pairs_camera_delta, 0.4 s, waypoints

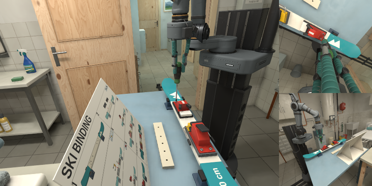R 175 -109 711, 7 89 45, -96 -6 26, 31. Base. Camera 471, -7 -89 -45

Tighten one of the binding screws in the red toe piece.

position x=-1 y=+2 z=-2 rotation rx=+3.4 ry=+47.8 rz=+24.2 grip=-15 | base forward=+0 left=+0 turn_left=+0.0
